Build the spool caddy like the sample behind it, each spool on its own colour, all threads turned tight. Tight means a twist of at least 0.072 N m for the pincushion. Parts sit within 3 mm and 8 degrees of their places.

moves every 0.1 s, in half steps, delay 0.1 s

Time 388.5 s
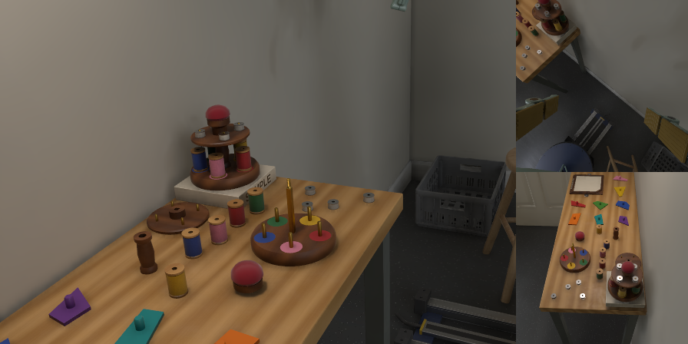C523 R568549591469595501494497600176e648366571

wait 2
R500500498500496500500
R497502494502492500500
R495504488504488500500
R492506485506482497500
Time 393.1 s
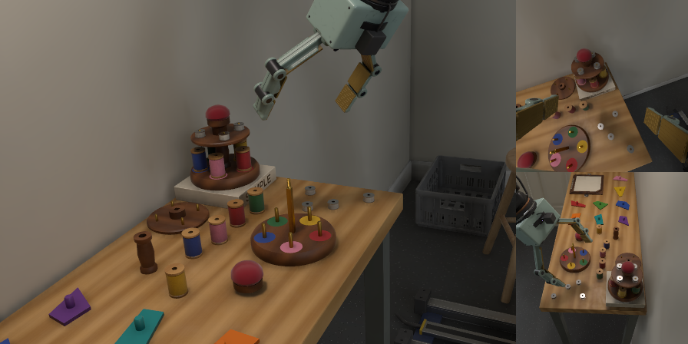C523 R511577491455583534577517562176e605407491

R478498446518462500500
R481496452516466500500
R483498456514470501500
R486498463512476501500
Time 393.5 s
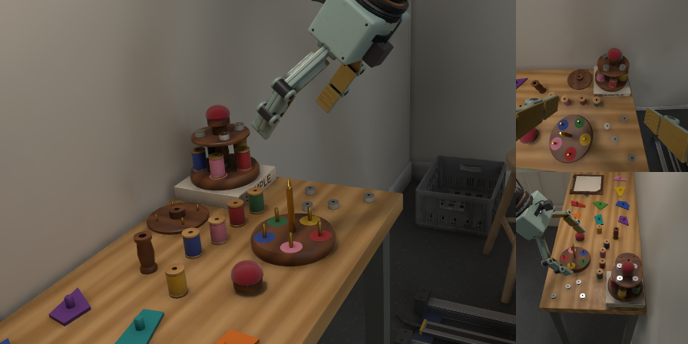C523 R507577480447579532558506581176e606410484

R489498469510480501500
R491498475506484501500
R494500483504490502500
R497500492
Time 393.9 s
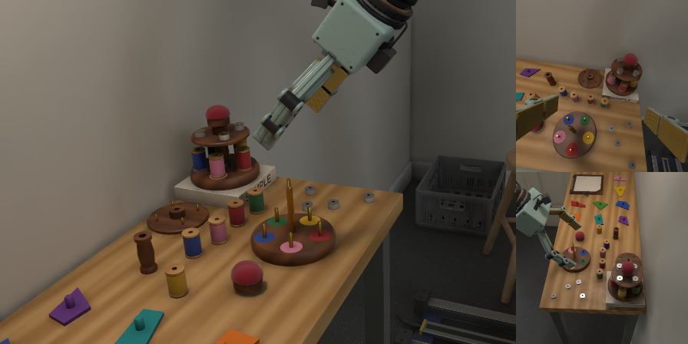C523 R505577474443577530546500589176e606412480

R500500498500498500500
hold
hold
hold
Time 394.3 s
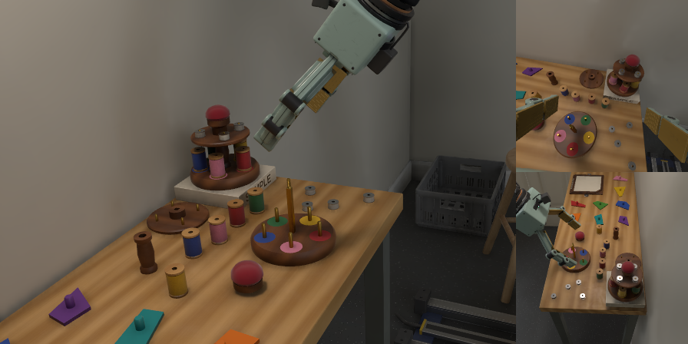C523 R505577473443576529545500589176e607412480

R492504505500500500460
R483514512500500500460
R470534523500500500460
R461554532500500502460
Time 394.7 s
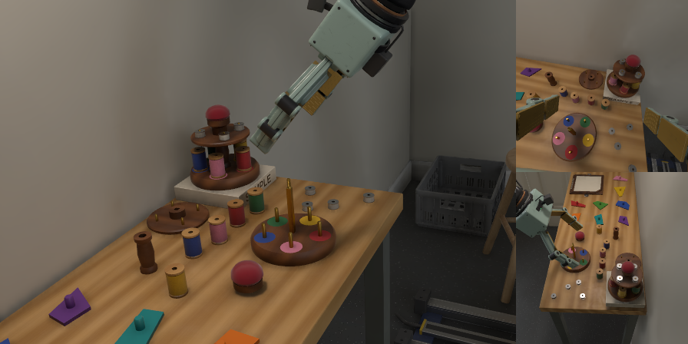C523 R502579475443576529545500589169e605413480

R454570539500498502460
R452576541500498502460
R456576537498498502460
R461572530498498502460
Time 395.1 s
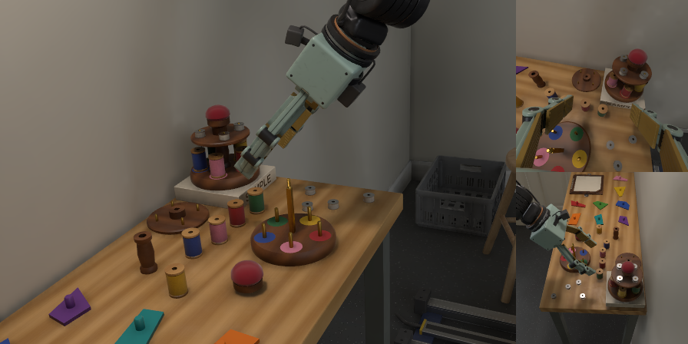C523 R493593483443576530545499589120e595424483

R476554521500498502460
R487532511500498502460
R494514505498500502460
R498504502498500500472
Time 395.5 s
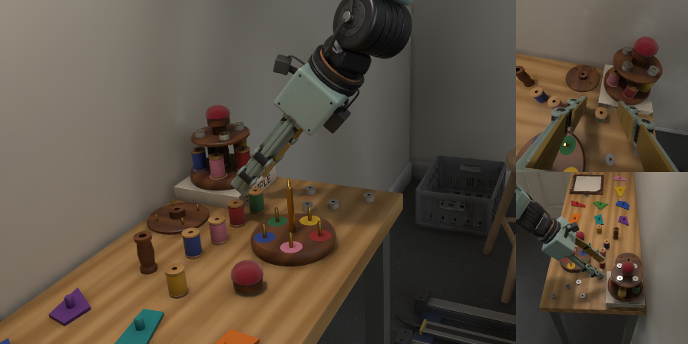C523 R489603486442576529545500590063e588434485

hold
hold
R500508500
R500518500
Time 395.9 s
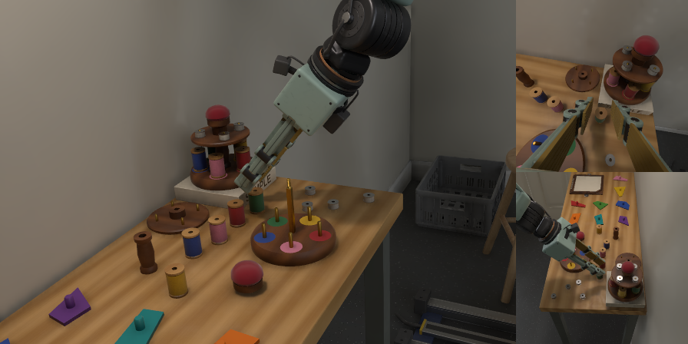C523 R489603486442576529545500589042e588434485

R500528500
R500532500
R500528500
R500520500
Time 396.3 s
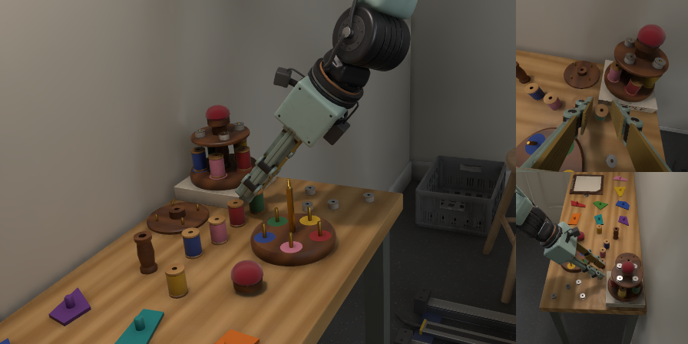C523 R489609486442576529545500589042e586438484

R500510500
hold
hold
R500500500500500500480
hold
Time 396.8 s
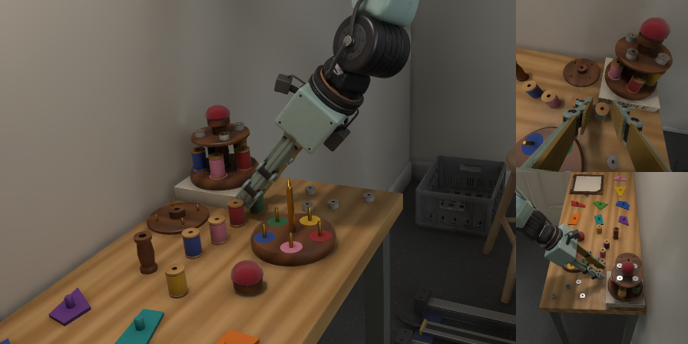C523 R488610486442576529545500589042e585440484

hold
hold
hold
hold
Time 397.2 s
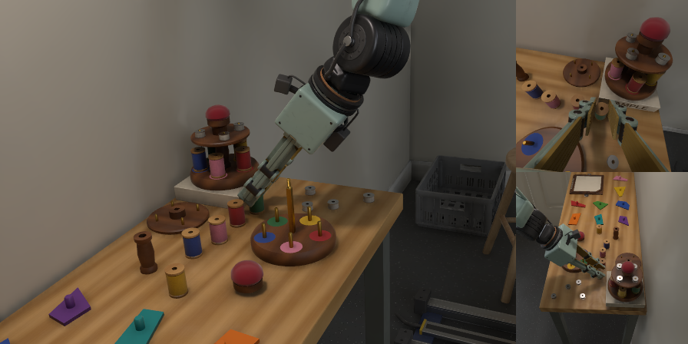C523 R488611486442576529545500589028e585440484

R502498500
R502488498500500500490
R503476494500504500500
R509460475500514500500
R518452456502524500500
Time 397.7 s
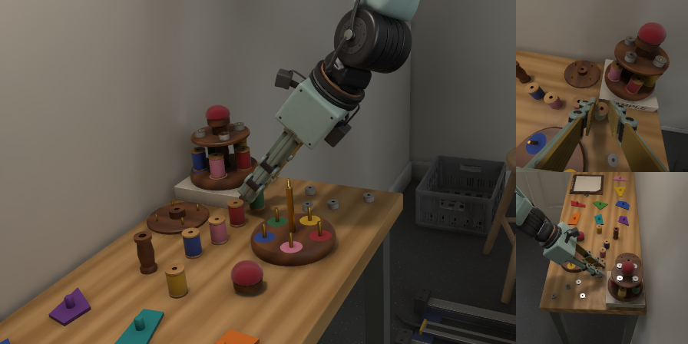C523 R489607486442576529546501589028e586438484

R524448437502532500500
R527456429502536500500
R529466429502536500500
R527476435502532500500
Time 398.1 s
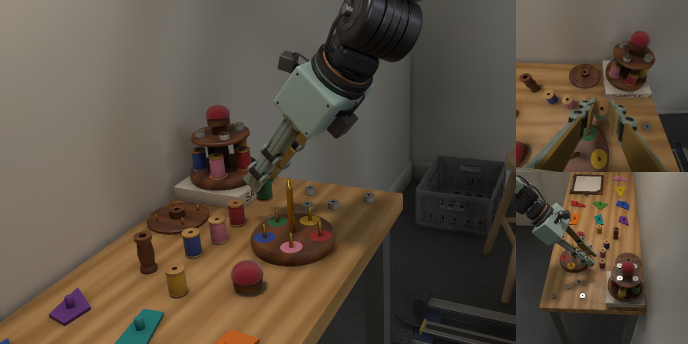C523 R494598473450576541564501577028e593435474

R519488452502524500500
R511498471500514500500
R505502487500506500500
hold
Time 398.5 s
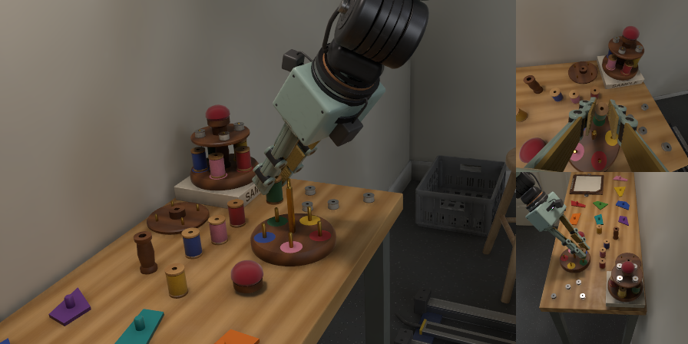C523 R497596465457576549575500566028e596439465

R500500498
hold
R500502500
R500508502
R500514502
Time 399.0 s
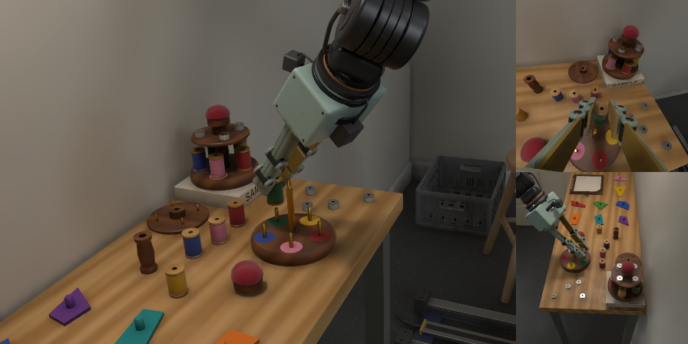C523 R498596464457576549575500566028e596440464

R498516502
R500510500
R500508500
R500510500
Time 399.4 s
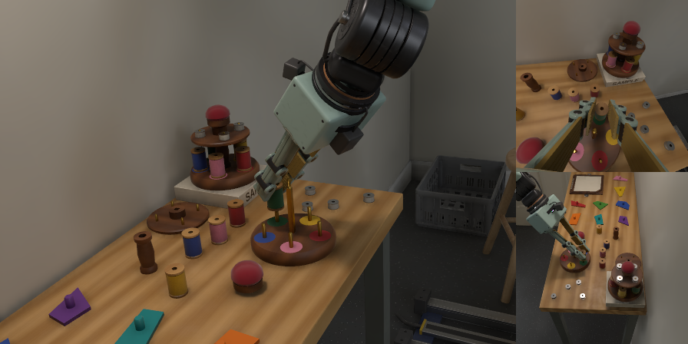C523 R497598465457576549575500566028e595442464

R498516500
R500520500
R500522500
R500524500
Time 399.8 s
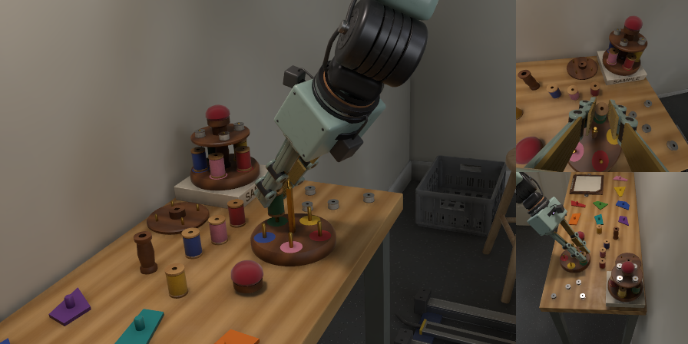C523 R497602464458576549575500566028e594444463

R500518500
R500512500
hold
hold
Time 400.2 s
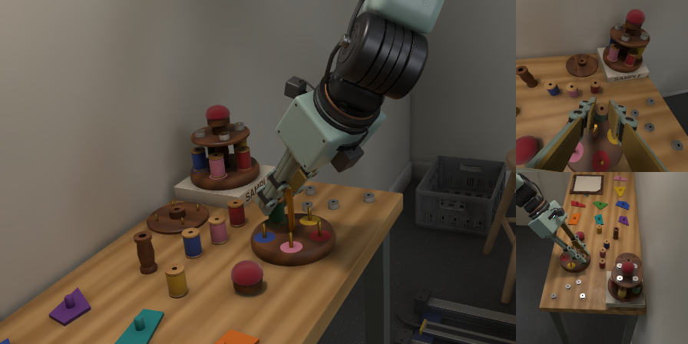C523 R497605464457576549575500566028e593447462

R500502500498500500510
R500502500500500500507
R500502500500500500500
hold
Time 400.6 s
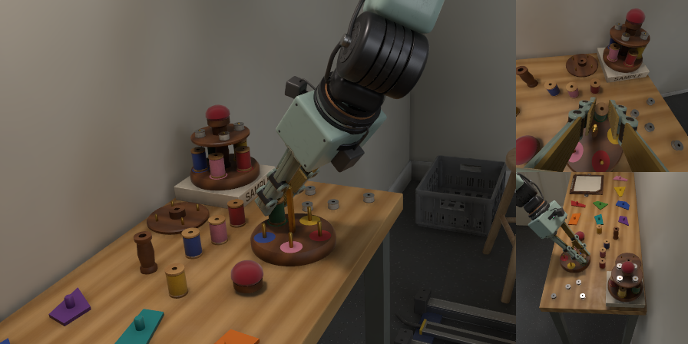C523 R497605464457576549575500566034e593447463

R500496500
R500486500
R500474500
R498460500
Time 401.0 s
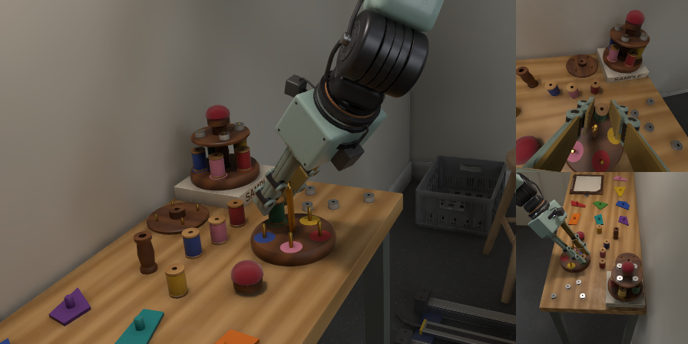C523 R497604464457576549575500566035e593446463

R496458498500498500500
R487468495500490500500
R475482493500480500500
R465496490502470500500
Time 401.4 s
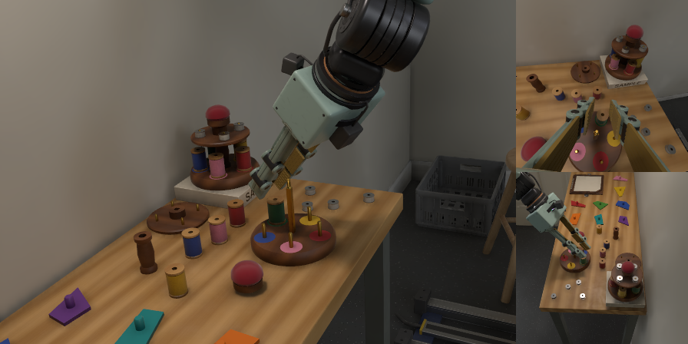C523 R496596464455576547572500569035e595440464

R459500488502464500513
R456502484500460502500
R454502485498460502500
R456504484498460502500
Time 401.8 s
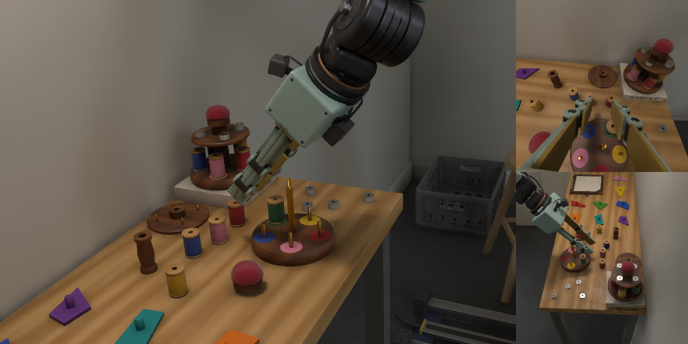C523 R487596461445575535553499585048e594438468

R454504485498460502500
R456508484498460502500
R454508485498460502500
R456508484498460502500
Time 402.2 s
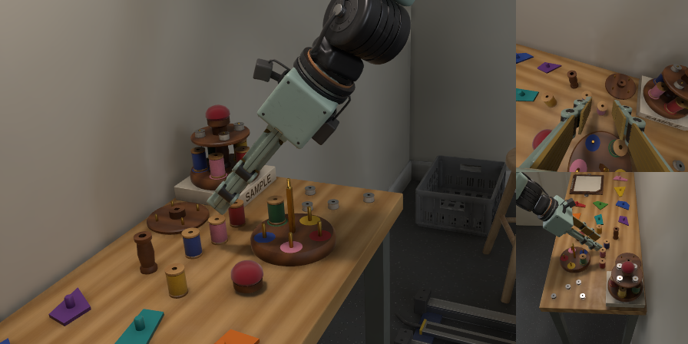C523 R478598458437575519528499596048e591437474

R454510485496460502500
R456512484496460502500
R458512484496460500500
R462512486498464500500
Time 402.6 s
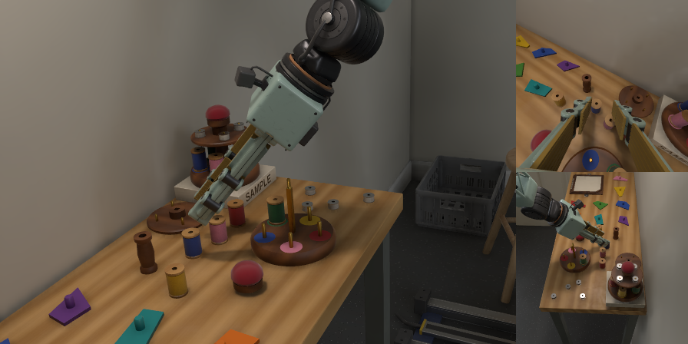C523 R469600455433574502502499600048e587439481

R467512489498470500500
R475514491496478502500
R483510496496486502500
R494506497
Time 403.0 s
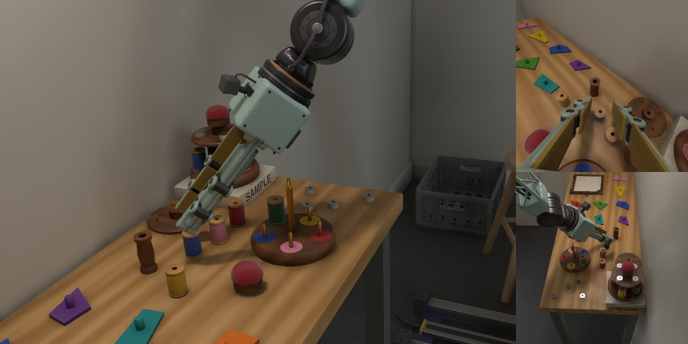C523 R464603453434574489483499599048e582442487

R498502498
hold
R498500500500498500500
hold
